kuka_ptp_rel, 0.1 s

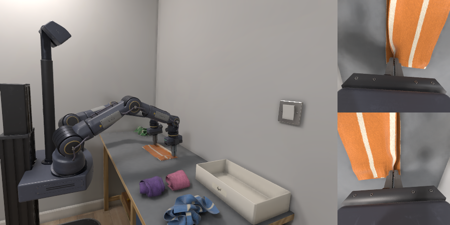R joints -17 67 -17 48 -5 65 -84, 667 -102 783, 9 1 -100, 99 9 9, 3. L joints 18 70 58 60 -76 81 -49, 641 154 786, 9 0 -100, -99 -9 -9, 3. Torso joints 410. Base. Camera 87 -1167 1231, 44 89 -14, 90 -44 4

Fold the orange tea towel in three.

R: GRIP(5.3)
L: GRIP(2.7)
